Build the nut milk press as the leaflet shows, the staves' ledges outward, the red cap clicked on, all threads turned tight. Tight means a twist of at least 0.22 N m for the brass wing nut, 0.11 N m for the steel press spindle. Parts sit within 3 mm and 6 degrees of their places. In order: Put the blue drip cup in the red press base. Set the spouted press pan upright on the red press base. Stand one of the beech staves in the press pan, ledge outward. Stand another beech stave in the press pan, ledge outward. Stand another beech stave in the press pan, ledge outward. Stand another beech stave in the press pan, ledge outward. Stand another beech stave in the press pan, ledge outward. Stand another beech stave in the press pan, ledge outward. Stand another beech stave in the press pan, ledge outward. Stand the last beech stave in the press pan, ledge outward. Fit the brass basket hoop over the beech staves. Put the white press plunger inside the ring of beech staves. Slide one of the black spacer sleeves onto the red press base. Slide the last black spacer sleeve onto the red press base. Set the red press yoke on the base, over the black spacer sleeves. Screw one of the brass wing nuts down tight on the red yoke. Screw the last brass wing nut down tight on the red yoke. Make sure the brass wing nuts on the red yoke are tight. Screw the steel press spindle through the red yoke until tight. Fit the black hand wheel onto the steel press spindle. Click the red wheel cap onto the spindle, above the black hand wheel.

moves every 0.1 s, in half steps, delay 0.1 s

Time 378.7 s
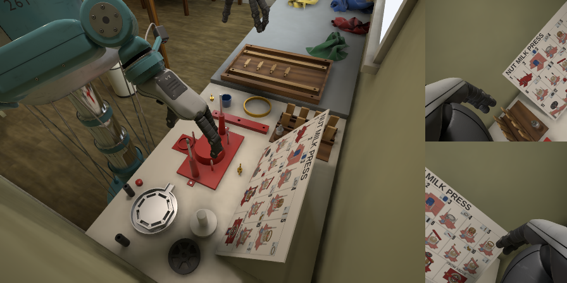C551 R487583322500600500581500442096t515488623i521606624m504606625e397546313 L517572415500600500419500558096t515512623i521394624m504394625e467557487

hold
L499508503t500494501i500506501m500506500
L496520508500502500500t500489501i500511501m500512500
L495542515500504500500t500489501i500512501m500512500
L491566522500506500500t500488500i500512500m500512500
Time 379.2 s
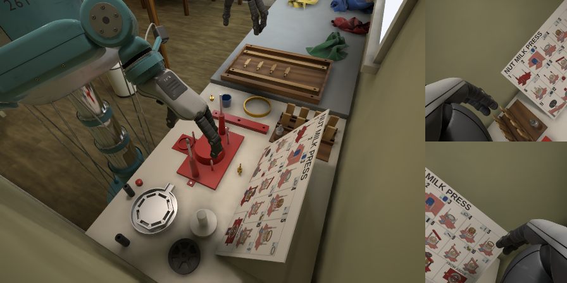C551 R487583322500600500581500442096t515488623i521606624m504606625e397546313 L516575416500600500419500559086t515504624i521403626m504402625e466558488

L488588532500506500500t500494501i500503500m500502500
L484606538500508500500t501479500i500512500m500507500
L483616540500508500500t500497500i500503500m500504500
L484618542500510500500t500490499i500507500m500505500
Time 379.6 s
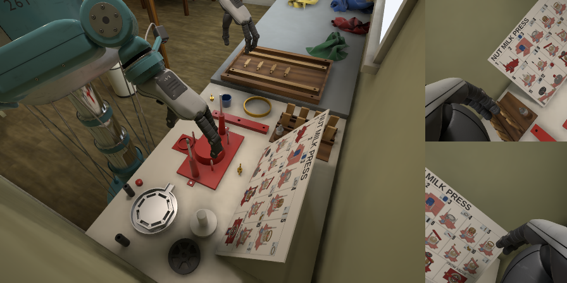C551 R487583322500600500581500442096t515488623i521606624m504606625e397546313 L514595423499600500422500563061t516488625i521415626m504411625e456561496

L484616542500510500500t499506499i500497500m500501500
L484618542500510500500
L483618540499508498500t500506500
L483618540499508498500
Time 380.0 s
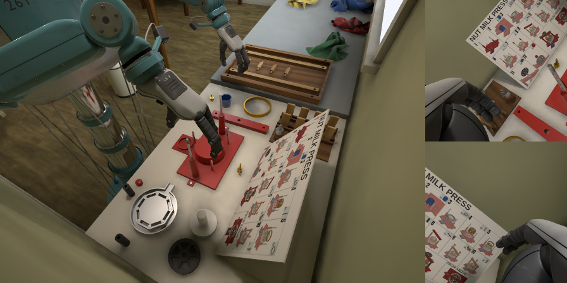C551 R487583322500600500581500442096t515488623i521606624m504606625e397546313 L510623433500600500428500569064t515492624i521413626m504413625e443565502

L481618541500510500500
L484616542500510500500
L486606537500508500500
L488594532502506499500
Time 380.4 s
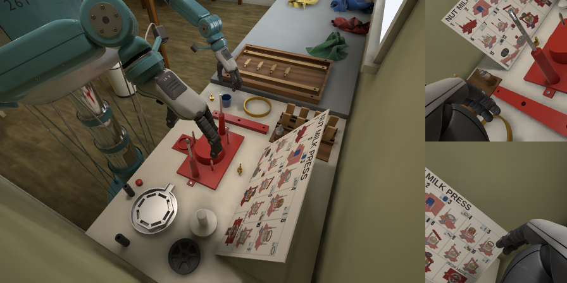C551 R487583322500600500581500442096t515488623i521606624m504606625e397546313 L506645441499600500432500573065t515493624i521413626m504413625e441566501

L490572525502506499500
L494546517
L497524510
hold
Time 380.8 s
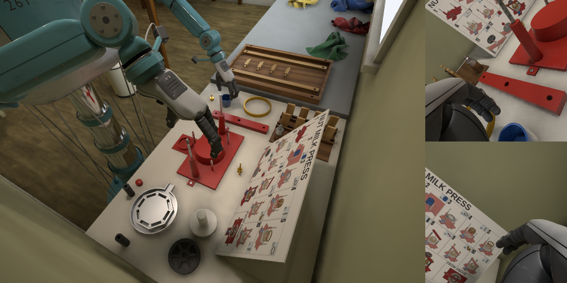C551 R487583322500600500581500442096t515488623i521606624m504606625e397546313 L505659446500600500434500575065t515493624i521413626m504413625e443568498

hold
hold
hold
L500504500
L503512501
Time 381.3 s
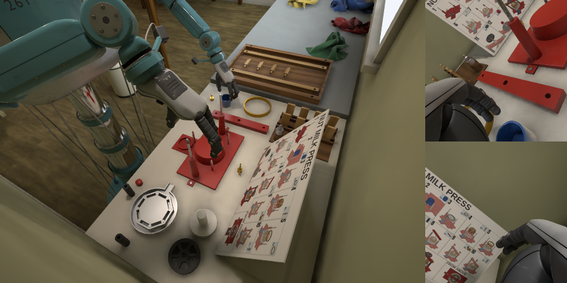C551 R487583322500600500581500442096t515488623i521606624m504606625e397546313 L504659446500600500434500575065t515493624i521413626m504413625e443568498

L503520501
L504528499
L502530499
L502526499
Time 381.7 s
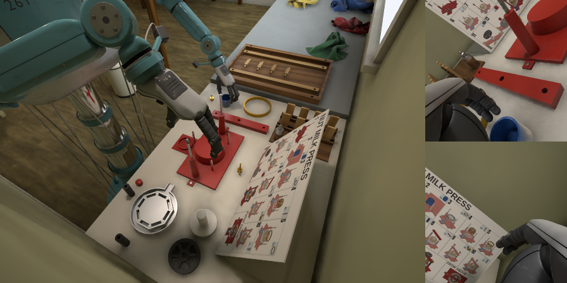C551 R487583322500600500581500442096t515488623i521606624m504606625e397546313 L505664446500600500434500575065t515493624i521413626m504413625e444570495

L498520501
L500512500
L500506500
L500502500
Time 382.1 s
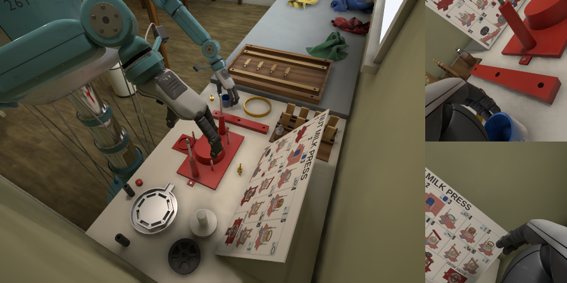C551 R487583322500600500581500442096t515488623i521606624m504606625e397546313 L505668446500600500434500576065t515493624i521413626m504413625e445572491

hold
Lt500497500i500501500m500503500
Lt500492500i500507500m500508500
Lt500488500i500510500m500512500
Lt500489500i500510500m500512500
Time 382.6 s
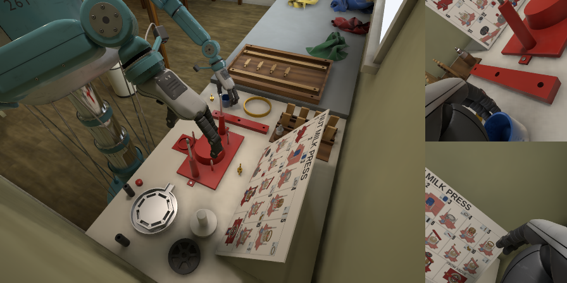C551 R487583322500600500581500442096t515488623i521606624m504606625e397546313 L505668446500600500434500575052t515486625i521419626m504420625e445572491

Lt500491500m500505500
Lt500501500i500501500m500500499
Lt500496499i500504499m500501499
Lt501491498i500507499m500504499
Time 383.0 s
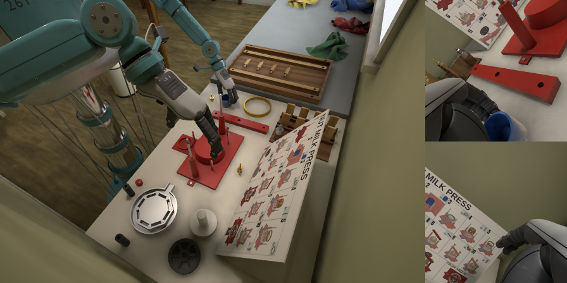C551 R487583322500600500581500442096t515488623i521606624m504606625e397546313 L505668446500600500434500575046t515484625i521422626m504424625e445572491

Lt501487498i500508499
hold
Lt500487498i499510498m500506499
hold
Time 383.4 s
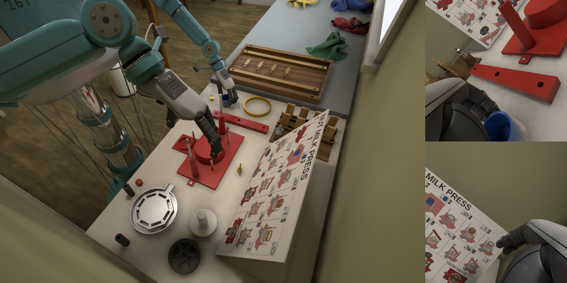C551 R487583322500600500581500442096t515488623i521606624m504606625e397546313 L505668446500600500434500575044t515482624i522423626m504425625e445572491

hold
L499494498500502500500
L496484495500504500500
L489468487500508500500
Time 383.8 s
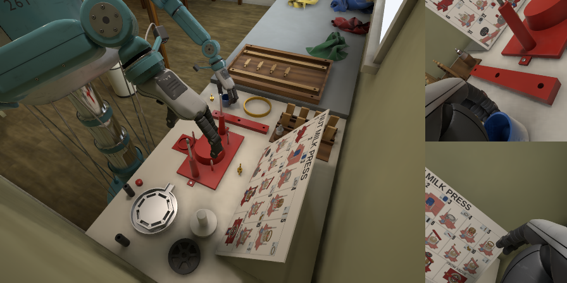C551 R487583322500600500581500442096t515488623i521606624m504606625e397546313 L505667446500600500435500576043t515483624i521424625m504426625e445572491

L480452475500514500500
L470432460500524500500
L461418446498532501500
L454412438498538501500
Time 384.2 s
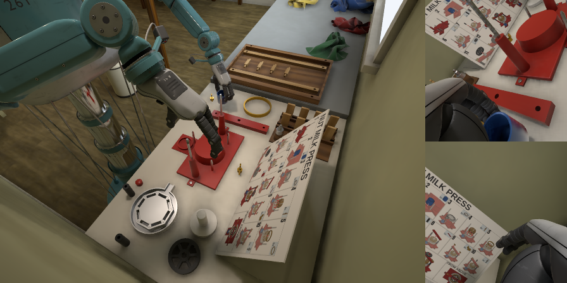C551 R487583322500600500581500442096t515488623i521606624m504606625e397546313 L500655439500600501446500584043t515483624i521424625m504426625e444567498

L449416431500540500500
L444430425500544500500
L440448418501548502500
L433470412499554503500
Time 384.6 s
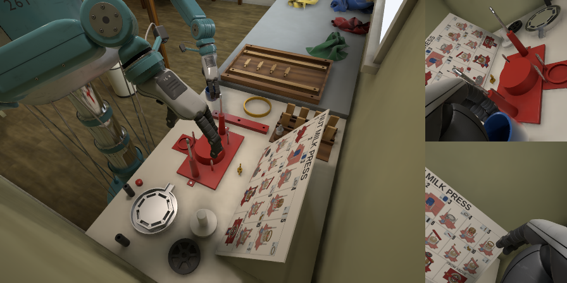C551 R487583322500600500581500442096t515488623i521606624m504606625e397546313 L489639424501600501474500597043t515483624i521424625m504426625e448561502

L428486403498558501500e520532446
L427494401498558501500e517540432
L427500401500558500500
L436516413500552500500
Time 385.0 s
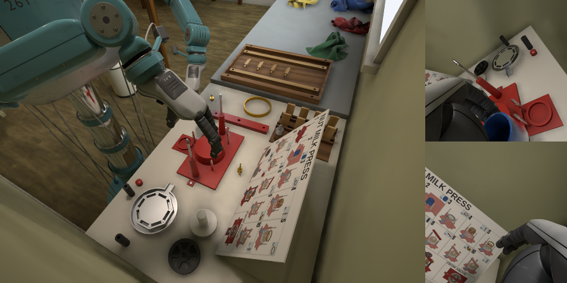C551 R487583322500600500581500442096t515488623i521606624m504606625e397546313 L474636404501600500516500599043t515483624i521424625m504426625e452566492

L447534426501542502500
L462560448499530503500
L476580468498518501500
L489590487500508500500
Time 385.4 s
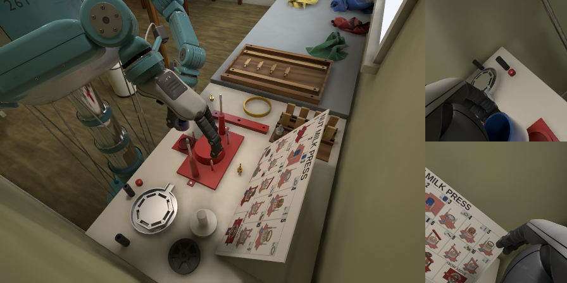C551 R487583322500600500581500442096t515488623i521606624m504606625e397546313 L463646390500600500543500590043t515483624i521424625m504426625e454574475

L497584497
L500564500
L500540500
L500518500
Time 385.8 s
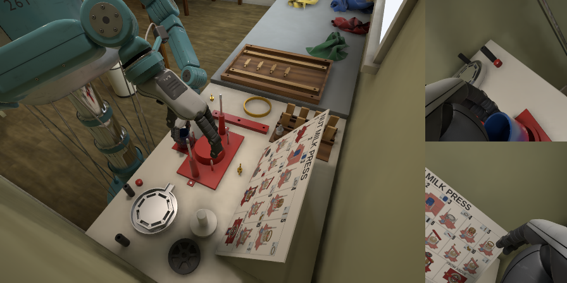C551 R487583322500600500581500442096t515488623i521606624m504606625e397546313 L462662389500600500545500589043t515483624i521424625m504426625e451578466

hold
hold
L500500500
L500502500
L499502498499500498500
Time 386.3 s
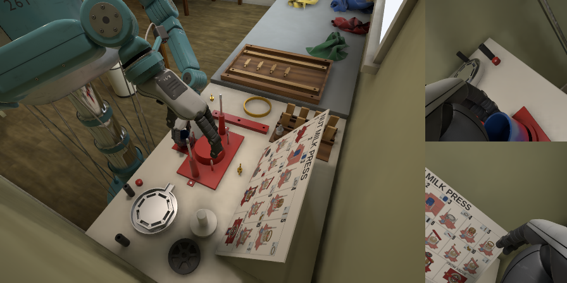C551 R487583322500600500581500442096t515488623i521606624m504606625e397546313 L463663389500600500545500589043t515483624i521424625m504426625e450579464

L499504498500500496500
L499506498
L499504498
L500504500
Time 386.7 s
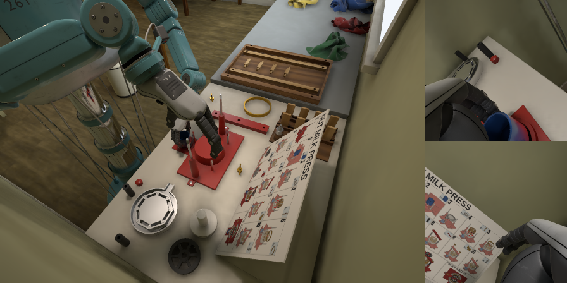C551 R487583322500600500581500442096t515488623i521606624m504606625e397546313 L462664389502600501545499589043t515483624i521424625m504426625e450579464

L500508500
L500510500
L500510500
L500510500
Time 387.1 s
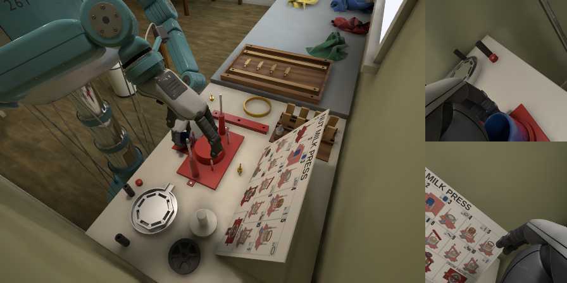C551 R487583322500600500581500442096t515488623i521606624m504606625e397546313 L462666389502600501545499589043t515483624i521424625m504426625e449579463

L500510500
L500506500
L500500500
hold
hold
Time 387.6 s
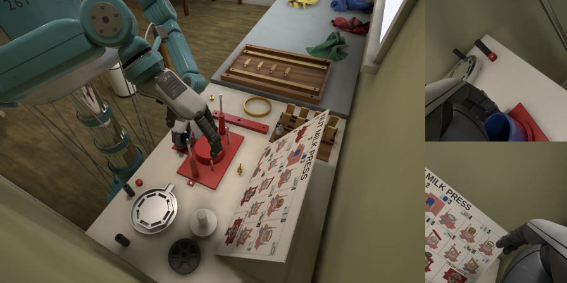C551 R487583322500600500581500442096t515488623i521606624m504606625e397546313 L462667389502600500545499590043t515483624i521425625m504426625e449580462

hold
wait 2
Lt502486498i499508499m501504499
Lt501493500i500504500m500502500
Lt500501500i501500500m499500500
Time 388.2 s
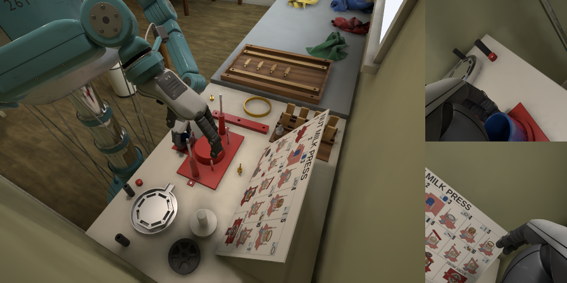C551 R487583322500600500581500442096t515488623i521606624m504606625e397546313 L462667389502600500545499590043t515483624i521424625m504426625e449580462

Li500499500m500499500
Lt500501500i500498500m500498500
Lt500502500i499498500m500497500
Lt500503500i500497500m500496500
L500500500t500507500i500493500m500492500
Lt500505500i500494500
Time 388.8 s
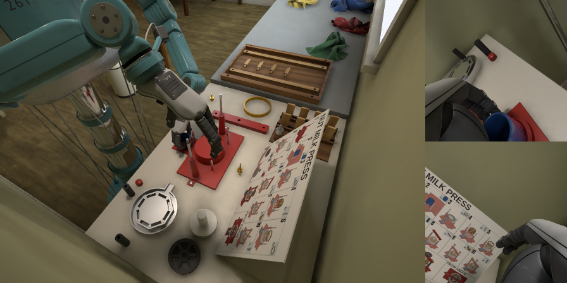C551 R487583322500600500581500442096t515488623i521606624m504606625e397546313 L462667389502600501545499589051t515487625i521421625m504421625e449580462

hold
hold
hold
L500486500
L500468500
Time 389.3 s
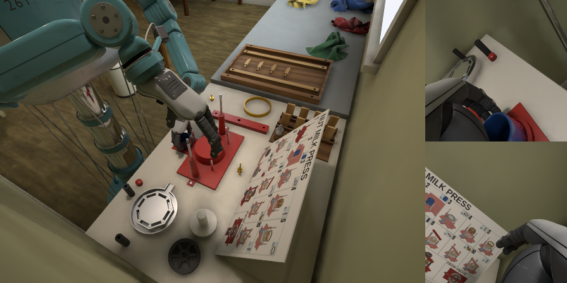C551 R487583322500600500581500442096t515488623i521606624m504606625e397546313 L462667389502600501545499589060t515491625i521416625m504416625e449580462

L500442500
L501422502
L501410502
L500412500
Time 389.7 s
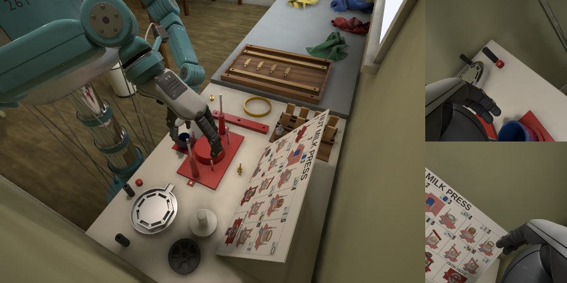C551 R487583322500600500581500442096t515488623i521606624m504606625e397546313 L463656389502600500545499590061t515491625i521416625m504416625e451577469

L499434498
L500458500
L500480500
hold
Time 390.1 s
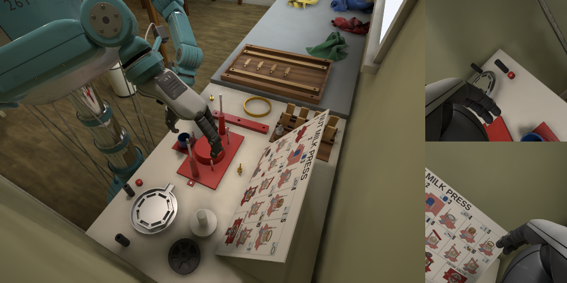C551 R487583322500600500581500442096t515488623i521606624m504606625e397546313 L462641389502600501545498590061t515491625i521416625m504416625e455574474

hold
L500500500
hold
R499500498 B500502499
R499500496 B499504498
R500500496500498500500 B499505497
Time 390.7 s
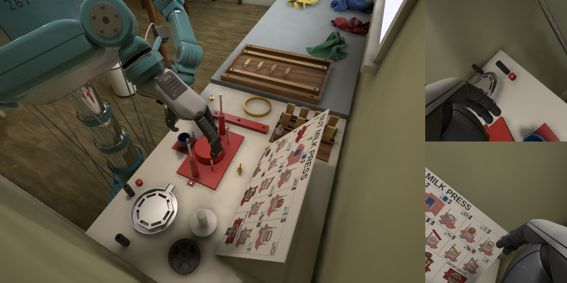C551 R487583322500600500581500442096t515488623i521606624m504606625e397546313 L462640389502600501545499589061t515491625i521416625m504416625e455574475

R500500496 B499505496
R500500494500498500500 B499506496
R499500492 B499508495
R499500492500498500500 B498509494
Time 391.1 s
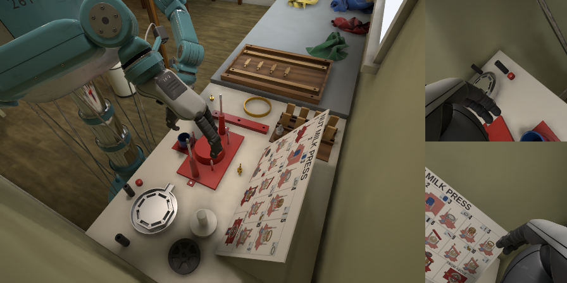C551 R487583322500600500582500442096t515488623i521606624m504606625e397546315 L463640390502600501546499589061t515491625i521416625m504416625e457574476

R501500491 B498510494
R498498490500496500500 B498511494
R497500488 B498512493
R499500487500496500500 B498513492
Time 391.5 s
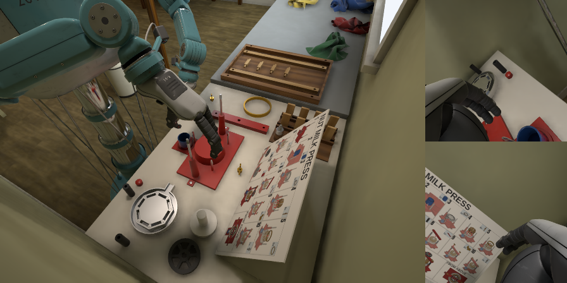C551 R487583322500600500581500442096t515488623i521606624m504606625e396546317 L465640393502600501547499588061t515491625i521416625m504416625e460574479

R499500487 B498514491
R499500487500496500500 B497514491
R499500487500496500500 B497515491
R498500486500496500500 B497515491
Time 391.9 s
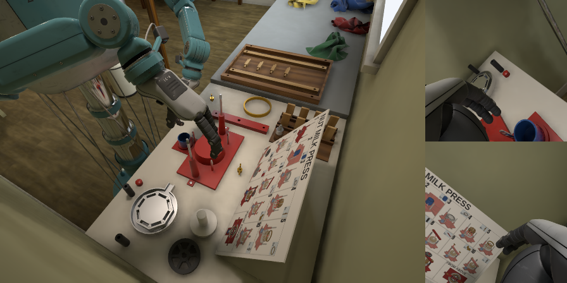C551 R487583322500600500581500442096t515488623i521606624m504606625e395545321 L467640396502600500550499587061t515491625i521416625m504416625e465574482

R498500486500496500500 B498516490
R498500486500496500500 B498516490
R500500485500496500500 B497516490
R499500485500496500500 B497516490
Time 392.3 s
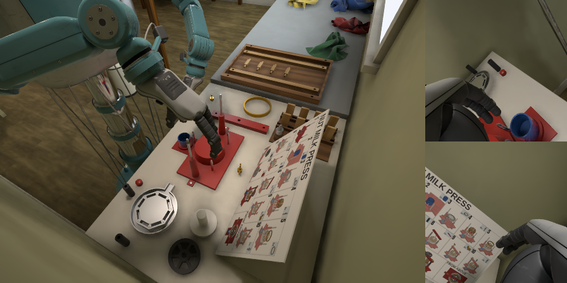C551 R487583322500600500582500442096t515488623i521606624m504606625e394545325 L470640400502600500552499585061t515491625i521416625m504416625e470574485

R498500486500496500500 B497516490
R497500486500496500500 B497516490
R499500485500496500500 L502500499 B497516490
R499500485500496500500 B497515491
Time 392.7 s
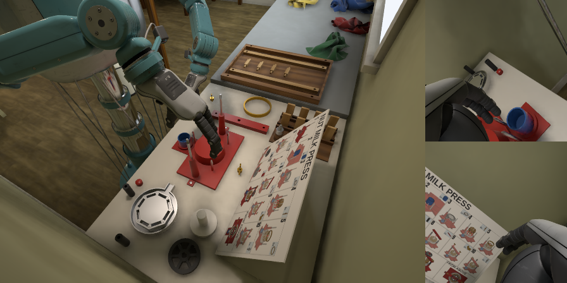C551 R486583322500600500581500442096t515488623i521606624m504606625e394544330 L473640403502600500555499584061t515491625i521416625m504416625e475574489

R497500486500496500500 B498515491
R497500486500496500500 B498515491
R500500487500496500500 B498514491
R500500488 B497513492
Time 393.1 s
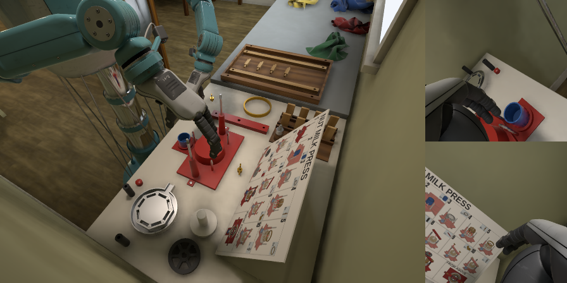C551 R486583321500600500582500442096t515488623i521606624m504606625e394543335 L476640407502600500557499582061t515491625i521416625m504416625e481574492

R498500488500498500500 B497512493
R496500489500496500500 B498511493
R499500489 B499511493
R499500491500498500500 B499510494
